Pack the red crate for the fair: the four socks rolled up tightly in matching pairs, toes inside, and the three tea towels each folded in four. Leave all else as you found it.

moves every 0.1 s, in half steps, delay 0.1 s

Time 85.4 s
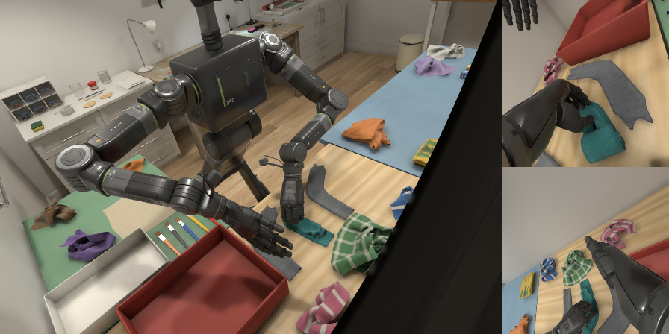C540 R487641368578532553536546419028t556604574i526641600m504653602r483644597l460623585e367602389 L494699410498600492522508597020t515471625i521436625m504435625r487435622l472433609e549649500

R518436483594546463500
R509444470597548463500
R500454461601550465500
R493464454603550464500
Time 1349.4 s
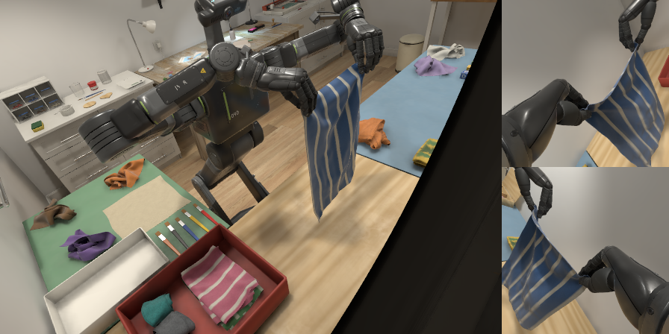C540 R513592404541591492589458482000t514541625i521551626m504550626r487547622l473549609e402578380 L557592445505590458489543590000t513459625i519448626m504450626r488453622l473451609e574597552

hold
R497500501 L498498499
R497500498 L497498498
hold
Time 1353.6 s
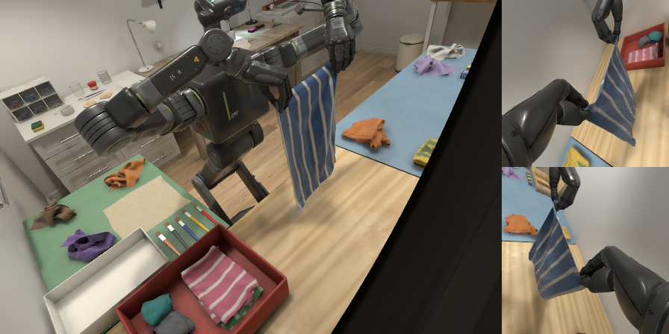C540 R497596421514599500599486501000t514541625i521551626m504550626r487547622l473549609e400574382 L541596462499599486508515599000t513459625i519448626m504450626r488453622l473451609e574594551

R479508523498492511500 L479506520513508498500
R480506521498494511500 L479506520510506499500e496488502
R481506519499494509500 L481506519508506498500
R486504515500494507500 L486504515507506500500
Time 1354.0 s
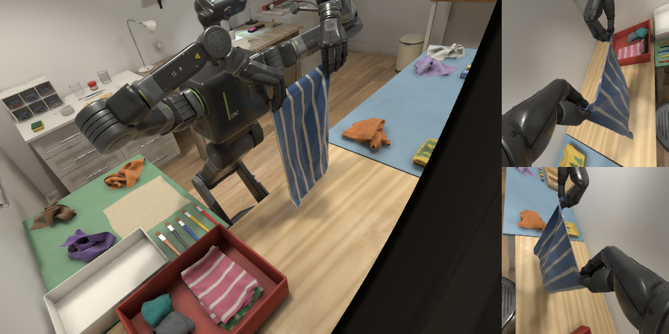C540 R493598425506600500600494506000t514542625i521551626m504550626r487547622l473549609e401573383 L537598466499600493513507599000t513458625i519448626m504450626r488453622l473451609e574592551

R490504508501496505500 L490504508504504500500
R493500503 L493502503
hold
R498498499
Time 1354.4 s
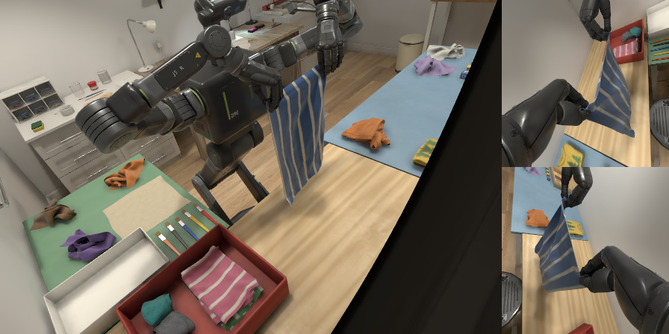C540 R491599427503600500600497508000t514542625i521551626m504550626r487547622l473549609e402573383 L535599468499600496515504599000t513458625i519448626m504450626r488453622l473451609e573592551

hold
hold
hold
L500498500
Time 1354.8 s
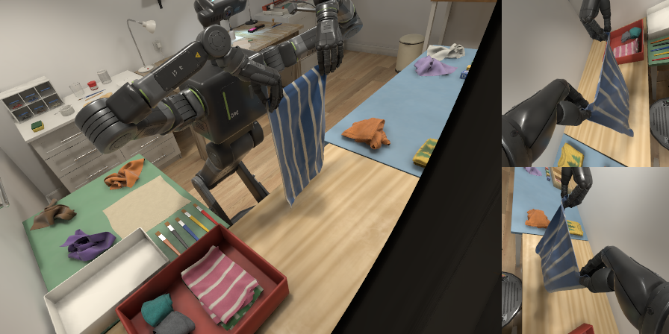C540 R491599427503600501600497508000t514542625i521551626m504550626r487547622l473549609e402573383 L535599468499600496515504599000t513458625i519448626m504450626r488453622l473451609e573592551

hold
hold
hold
hold
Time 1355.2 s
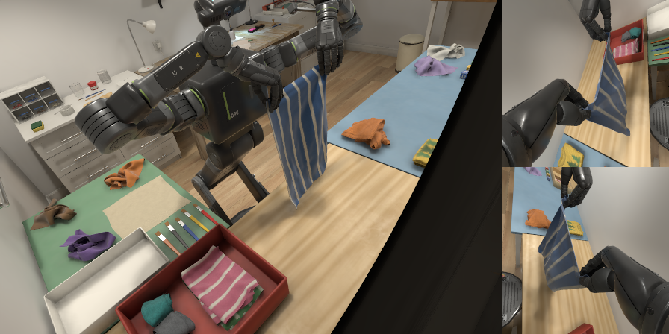C540 R491599427503600501600497508000t514542625i521551626m504550626r487547622l473549609e402573383 L535599468499600496515504599000t513458625i519448626m504450626r488453622l473451609e573592551

hold
hold
hold
hold
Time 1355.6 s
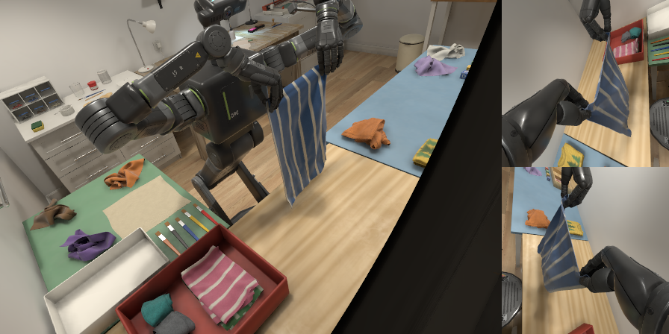C540 R491599427503600501600497508000t514542625i521551626m504550626r487547622l473549609e402573383 L535599468499600496515504599000t513458625i519448626m504450626r488453622l473451609e573592551

hold
hold
hold
hold
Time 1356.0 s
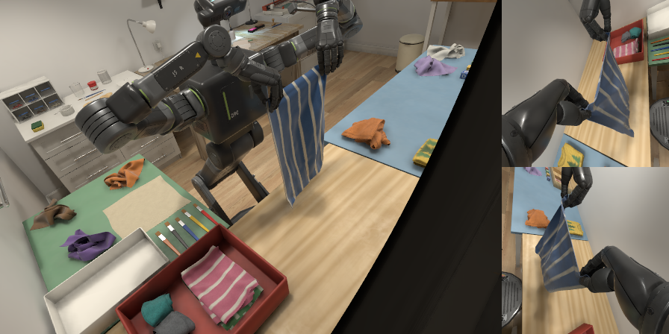C540 R491599427503600501600497508000t514542625i521551626m504550626r487547622l473549609e402573383 L535599468499600496515504599000t513458625i519448626m504450626r488453622l473451609e573592551

hold
hold
hold
hold
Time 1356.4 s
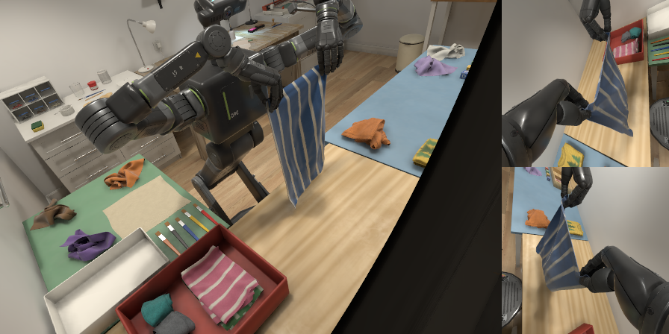C540 R491599427503600501600497508000t514542625i521551626m504550626r487547622l473549609e402573383 L535599468499600496515504599000t513458625i519448626m504450626r488453622l473451609e573592551

hold
hold
hold
hold
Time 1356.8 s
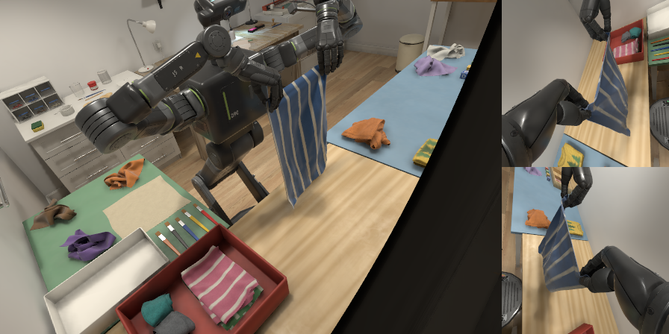C540 R491599427503600501600497508000t514542625i521551626m504550626r487547622l473549609e402573383 L535599468499600496515504599000t513458625i519448626m504450626r488453622l473451609e573592551

hold
hold
hold
hold
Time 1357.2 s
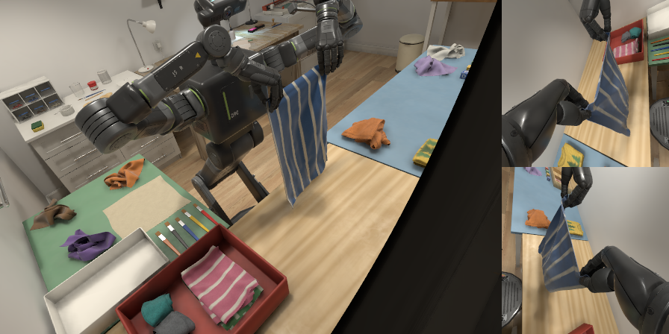C540 R491599427503600501600497508000t514542625i521551626m504550626r487547622l473549609e402573383 L535599468499600496515504599000t513458625i519448626m504450626r488453622l473451609e573592551

hold
hold
hold
hold
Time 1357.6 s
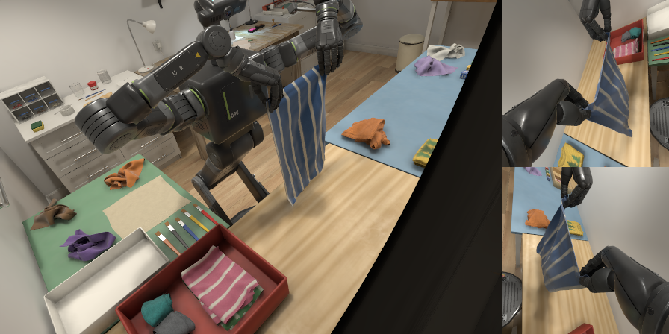C540 R491599427503600501600497508000t514542625i521551626m504550626r487547622l473549609e402573383 L535599468499600496515504599000t513458625i519448626m504450626r488453622l473451609e573592551

hold
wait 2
R502506497500502500500 L502506497503498499500
R505514491500504500500 L507512492503496499500
R509520485500508500500 L512520488500492500500
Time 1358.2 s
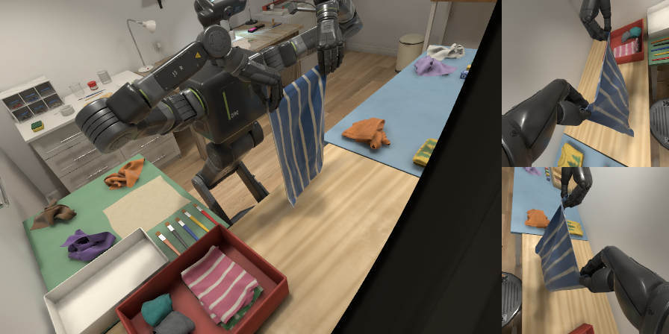C540 R491599427503600501600497508000t514542625i521551626m504550626r487547622l473549609e402573383 L535599468499600496515504599000t513458625i519448626m504450626r488453622l473451609e573592551

R513522482500510500500 L515522483500490500500
R518522478500510500500 L520522479500490500500
R523518474498510499500e507502497 L524518475498492499500
R525514471499508497500e507500500 L526514472497492501500
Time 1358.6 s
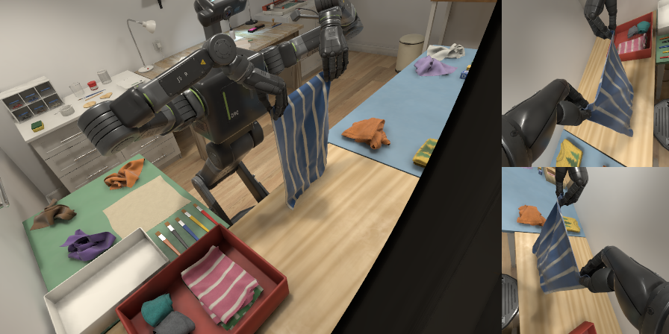C540 R494604424503600500600497501000t514542625i521551626m504550626r487547622l473549609e403574382 L538604465499600497508503600000t513458625i519448626m504450627r488453622l473451609e574593551

R525512471499508497500i498486494 L527512470497490501500
R526514469499508497500 L526514472498490499500
R526516472499508497500 L524516472498492499500
R524518472499508497500 L524518472498492499500
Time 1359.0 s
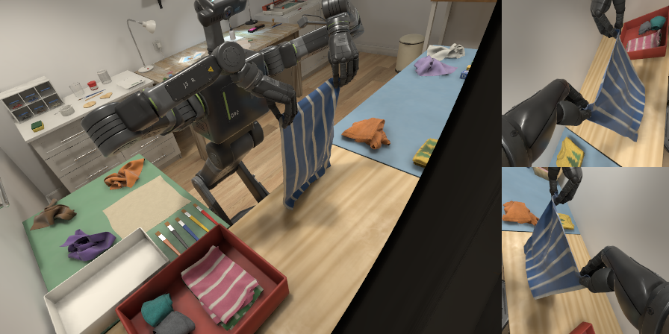C540 R500607417505600500600495495000t513542625i520551626m504550626r487547622l473549609e405575381 L544607458500600495502505600000t513458625i519448626m504450627r488453622l473451609e575595548

R524520472499508497500 L525520473497492498500
R523522474499508497500 L524522475497494498500
R522522476499506497500 L523522474497494501500
R520524475499504497500 L522524476497496501500
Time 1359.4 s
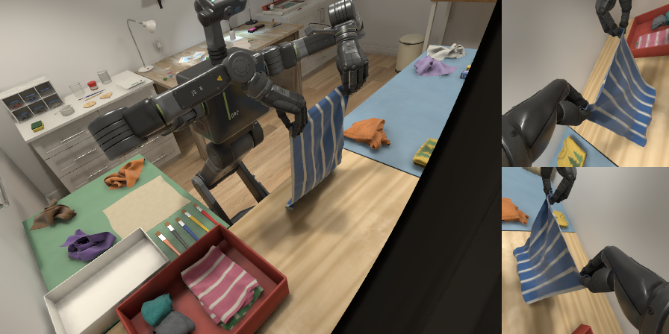C540 R505612411506600499599494489000t513542625i520551626m504550626r487547622l473549609e408577380 L550612452500600493496507600000t513458625i519448626m504450627r488453622l473451609e576597546

R519524476499502497500 L521524477497498498500
R521524477499502497500 L521524477497498498500
R521524477499502495500e507508497 L520524479496498500500
R518528478 L520528479496498500500
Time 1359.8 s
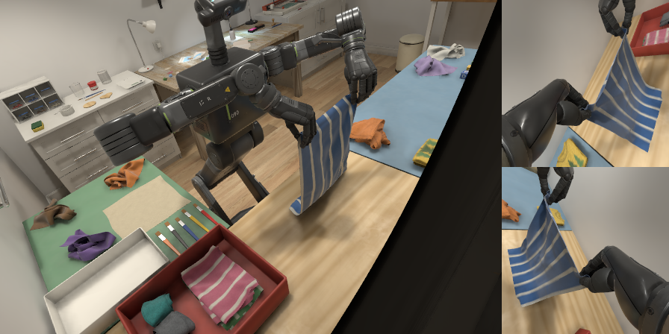C540 R510617406508600499599492487000t513542625i520551626m504550626r487547622l473549609e410580378 L555617447501600492494508599000t513458625i519448626m504450627r488453622l473451609e576600544

R517528480499502497500 L520528479496498500500
R517528480499502497500 L519528481496498500500e500508496
R518528478499502495500 L519528481
R518528478 L519528481497498498500
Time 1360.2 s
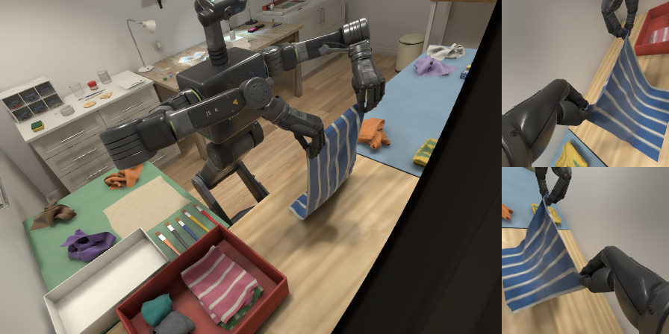C540 R515624401510599499598490486000t513542625i520551626m504550626r487547622l473549609e412583377 L559624442500599489493511599000t513458625i519448626m504450627r488453622l473451609e577603544

R517528480500502496500 L517528480496498500500
R517528480 L518528478496498500500
R518528478498502496500 L520528479
R518526478498500496500 L519526481497500498500
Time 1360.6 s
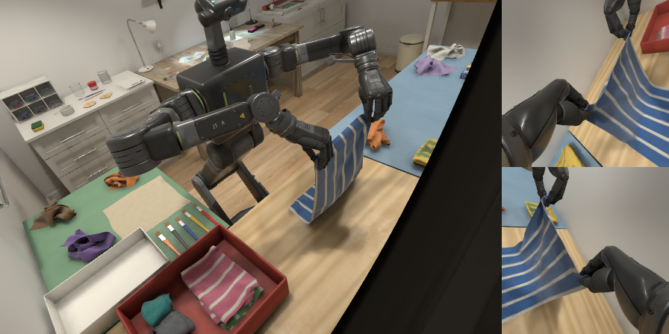C540 R519630396513599499598487484000t513542625i520551626m504550626r487547622l473549609e414587376 L564630437501599486492514599000t513458625i519448626m504450626r488453622l473451609e577606542

R517528480500500496500 L519528481496500500500
R516528481500500496500 L519526481496498500500
R517528480499500495500e511514497 L517528480496498500500
R517528480e511512497 L517528480496500500500
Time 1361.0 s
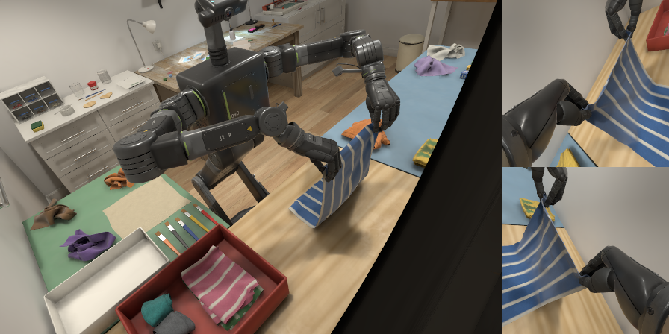C540 R524637392515599498598485484000t513542625i520551626m504550626r487547622l473549609e416591375 L568636433501599484491516598000t513458625i519448626m504450626r488453622l473451609e577609540

R518528478499500495500e511514497 L519528481496500500500
R518528478 L519528481497500498500
R517528480498500496500 L519528481497500498500
R517528480499500495500 L520528479496500500500
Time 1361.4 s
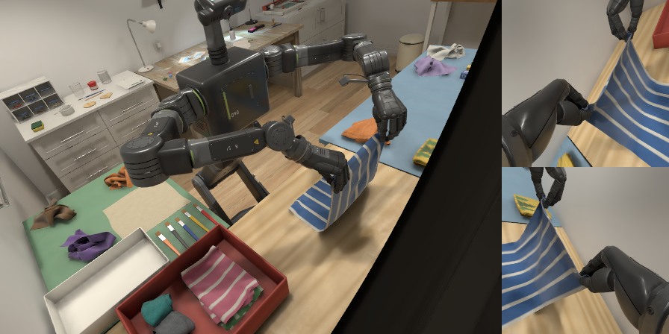C540 R528643387518598497597482485000t513542625i520551626m504550626r487547622l473549609e419594374 L573643428501598481491519598000t513459625i519448626m504450626r488453622l473451609e577612538

R517528480 L517528480496500500500
R517528480499500497500 L517528480496500500500
R517528480499500497500 L519528481496500500500
R516526481499500495500 L518526483496500500500
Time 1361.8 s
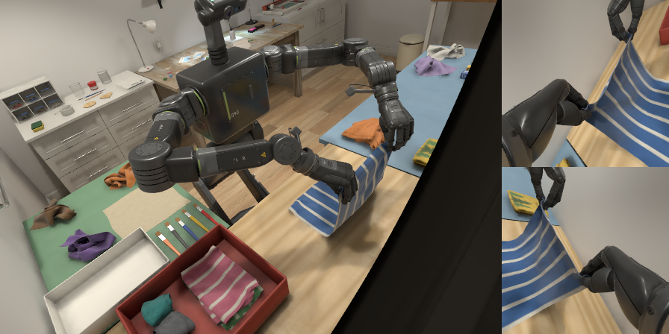C540 R532650382520598497597479485000t513542625i520551626m504550626r487547622l473549609e421598374 L577649423501598479491521597000t513459625i519448626m504450626r488453622l473451609e577615535

R515524483 L514522485497500498500
R510516487 L510516487497500498500
R505512491499502497500 L507512492
R502504497 L502506497
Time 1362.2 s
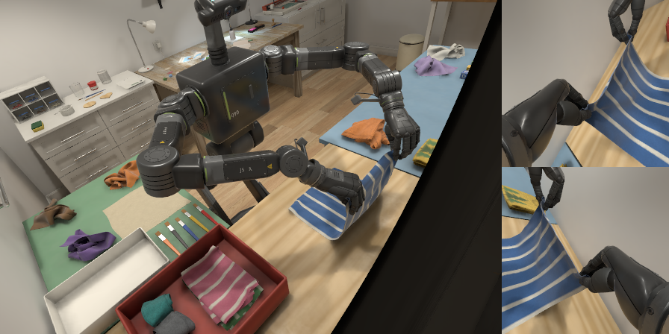C540 R536655379522597497596477485000t513542625i520551626m504550626r487547622l473549609e424602374 L580655420502597476492524597000t513459625i519448626m504450626r488453622l473451609e577618533

hold
hold
R497498501
hold
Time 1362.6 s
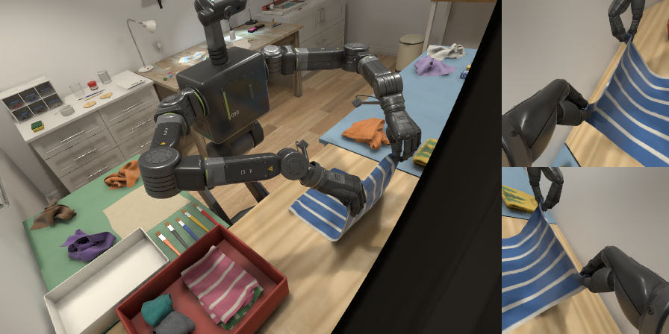C540 R536656378524597496596476484000t513542625i520551626m504550626r487547622l473549609e424603374 L581656419502597476492524597000t513459625i519448626m504450626r488453622l473451609e577619532

hold
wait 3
R493500508 L494498506498500499500
R487500513499500497500 L489500514
R482502522 L482504522497500501500
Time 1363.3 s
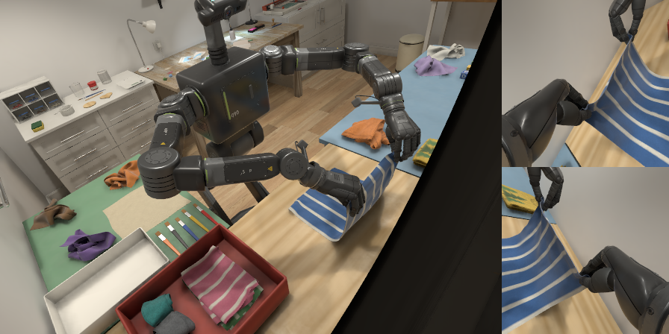C540 R536656379524597496596476484000t513542625i520551626m504550626r487547622l473549609e424603374 L581656420502597475492525597000t513459625i519448626m504450626r488453622l473451609e577619533

R477506526500498496500 L480506525496500500500
R477508530500498496500e480510498 L478508529496500500500
R474510531499500495500e478512498 L475510529496500500500e498500534
R474512531499500495500 L475514529496500500500
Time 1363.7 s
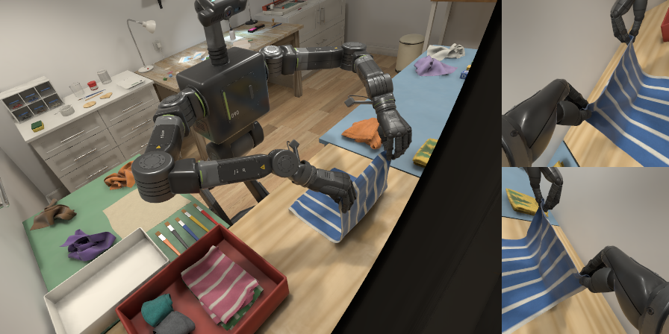C540 R531658384527596496595473485000t513542625i520551626m504550626r487547622l473549609e420605373 L576658425503596473492527596000t513459625i519448626m504450626r488453622l473451609e577620539

R475514529500500496500 L478512529494500499500
R476516528500500496500 L478516529495500501500
R477518526499500495500 L479518527495500501500
R479520527500500493500 L480520525494500499500
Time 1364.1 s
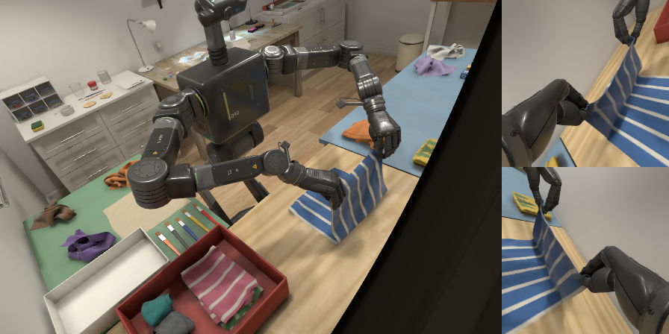C540 R527661390530595495594469485000t513541625i520551626m504550626r487547622l473549609e415609373 L572661431503595469492531595000t513459625i519448626m504450626r488453622l473451609e576621546

R480522525500500493500 L480522525494500499500
R479524523498500492500 L480524525493500500500
R480526525498500492500 L480528525493500500500
R480530525500500493500 L481528524493500500500
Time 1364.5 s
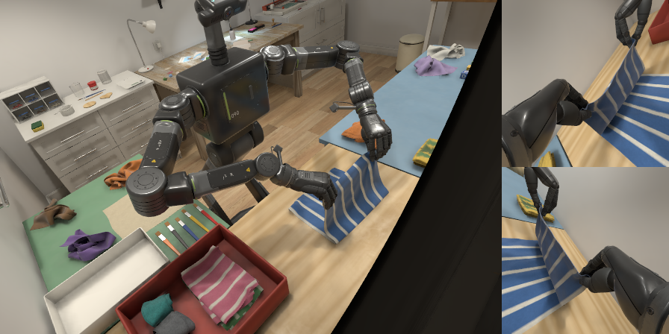C540 R523666395535593494592464485000t513541625i520551626m504550626r487547622l473549609e411617373 L568667436503593464492536593000t513459625i519448626m504450626r488453622l473451609e574623553

R481530524500500493500 L483528525493500500500
R481528524498500492500 L483528525492500498500
R479528523498500492500 L481530524492500498500
R479528523499500495500e483528509 L481528524493500500500
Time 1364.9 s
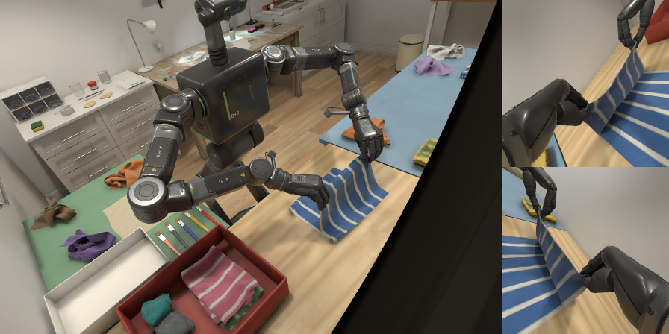C540 R519673400541591494590459485000t513541625i520551626m504550626r487547622l473549609e407625375 L565673441504591459492541591000t513459625i519448626m504450626r488453622l473451609e571627559

R481526524499500495500e486524508 L481526524495500501500
R481526524499500495500 L481526524496500500500
R479528523500500496500 L481528524494500499500
R482526522500500493500 L481528524494500499500
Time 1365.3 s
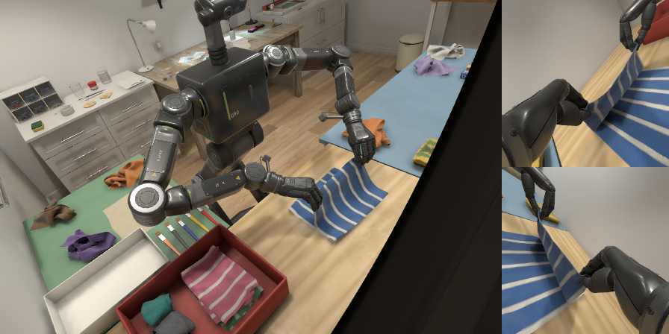C540 R515679405544590493588456486000t513541625i520551626m504550626r487547622l473549609e403631377 L561679446504589455492545589000t513459625i519448626m504450626r488453622l473451609e568630564

R482526522 L482526522496500500500
R483526520499500495500 L485524521496500500500
R484522519499498495500 L486522520496500500500
R486518515 L489518514496500500500
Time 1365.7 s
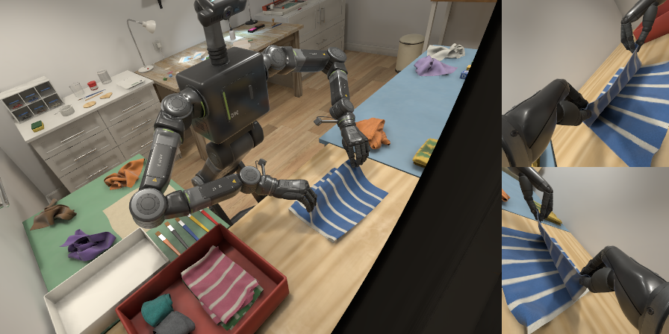C540 R512685409548588492586452486000t513541625i520551626m504550626r487547622l473549609e400638380 L557685450504587452492549587000t513459625i519448626m504450626r488453622l473451609e564635569

R490512508499500497500 L490512508
R495506504 L495506504
hold
hold
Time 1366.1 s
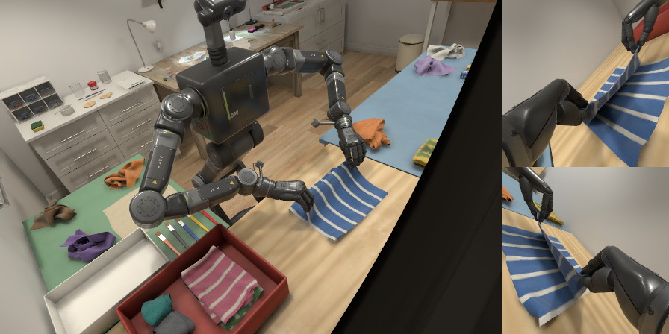C540 R510687411549587492586450486000t513541625i520551626m504550626r487547622l473549609e397641382 L556687452504587450492550586000t513459625i519448626m504450626r488453622l473451609e561637572

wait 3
R501500498
L501498498
R501498498
hold
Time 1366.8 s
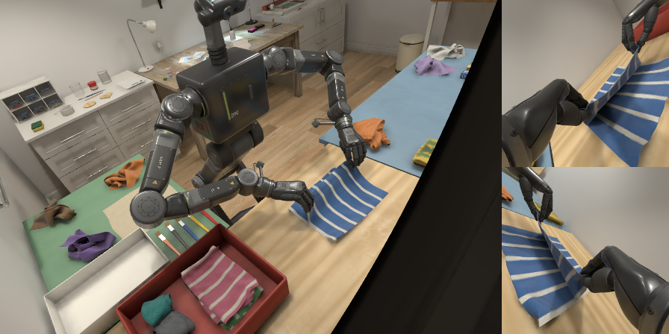C540 R511687411549587492586450486000t513541625i520551626m504550626r487547622l473549609e398642382 L556687452504587450492550586000t513459625i519448626m504450626r488453622l473451609e562637572

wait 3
R497502501 L496496502
R496504502 L495494504498500499500
R495506504501500498500 L493490508
R493506508 L491490511
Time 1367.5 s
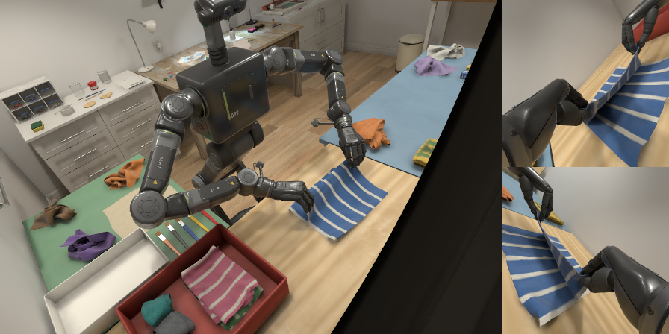C540 R511688411549587492586450486000t513541625i520551626m504550626r487547622l473549609e397642382 L556686452505586450492550586000t513459625i519448626m504450626r488453622l473451609e561637572

R492510509499500497500 L490492513497500501500
R492510509 L490494513
R492512509 L490498513
R492512509499500497500 L488500512498500499500
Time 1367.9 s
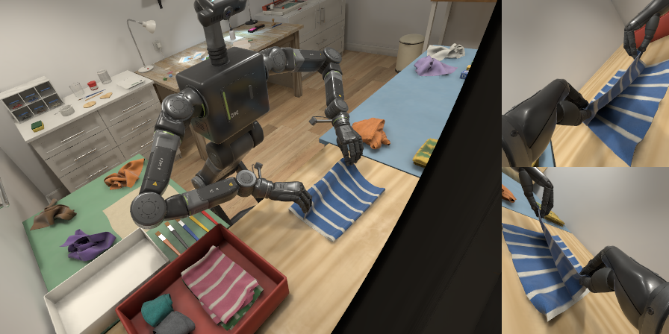C540 R509690413550586492585449486000t513541625i520551626m504550626r487547622l473549609e396644383 L554685455504586449492552585000t513459625i519448626m504450626r488453622l473451609e560636575

R492512509 L488502512
R493510508 L491504511497500501500
R494508506501500498500 L493504508
R495506504 L494506506
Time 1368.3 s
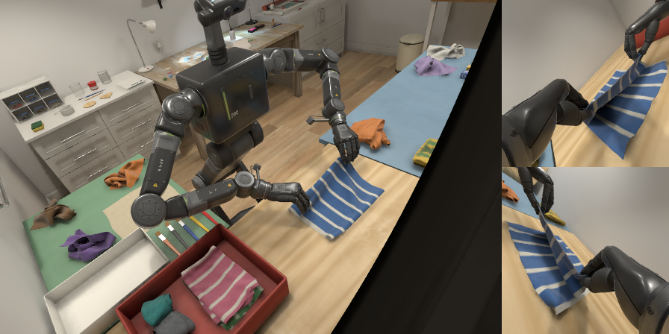C540 R508692415551585492584448487000t513541625i520551626m504550626r487547622l473549609e395647385 L552685458505585448492553585000t513459625i519448626m504450626r488453622l473451609e558637578

L496502502
hold
hold
hold
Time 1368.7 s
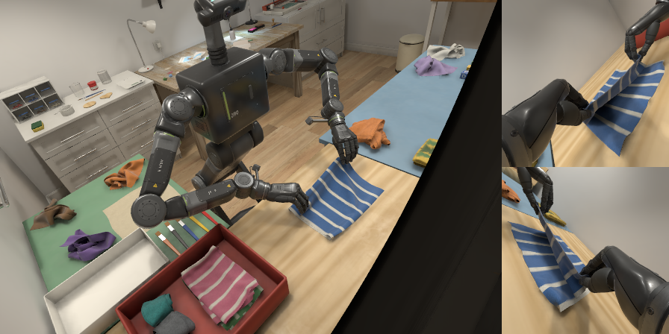C540 R507693416552585492584448486000t513541625i520551626m504549626r487547622l473549609e394647386 L551686458504585447492553584000t513459625i519448626m504450626r488453622l473451609e557637579

R497502501 L497504501
R495504504 L496508502
R494508506 L495512504
R493508508 L497514505
R493512508 L497518505
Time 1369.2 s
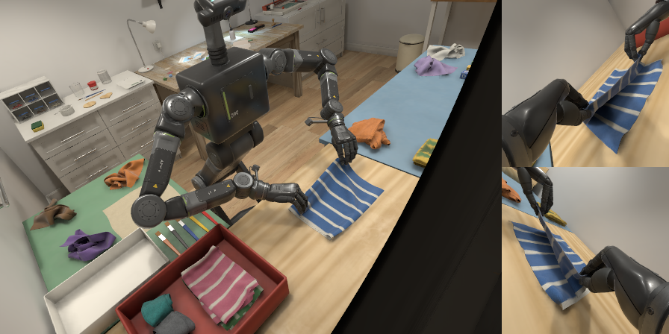C540 R506694417552585492584448486000t513541625i520551626m504549626r487547622l473549609e393648386 L550688459504585447492553584000t513459625i519448626m504450626r488453622l473451609e556638579

R492512509e498504503 L494520506
R492512509 L494522506
R492510509 L494522506
R492512509 L494522506
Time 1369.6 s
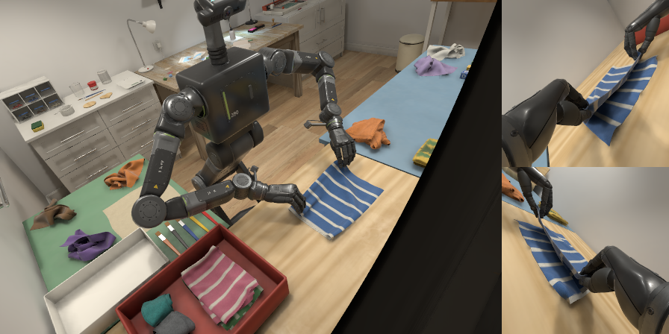C540 R505697419552585492584447486000t513541625i520551626m504549626r487547622l473549609e393649387 L549692460504585447492553584000t513459625i519448626m504450626r488453622l473451609e553641580

R492510509 L495520504
R490510508 L495520504
R490510508 L495520504
R493510508 L497520505
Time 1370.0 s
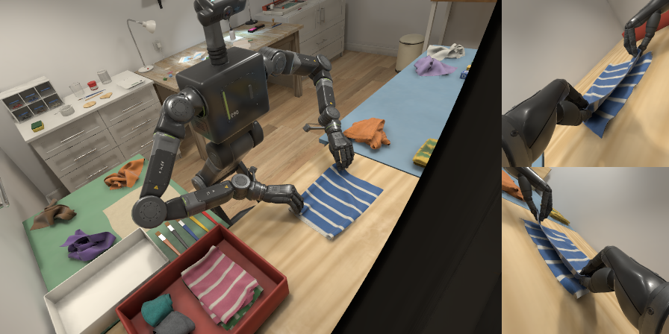C540 R503699421552585492584448486000t513541625i520551626m504549626r487547622l473549609e392651389 L548697462504585447492553584000t513459625i519448626m504450626r488453622l473451609e550645581

R494508506 L498518503
R495506504 L497512501
R496504502 L497508501
hold
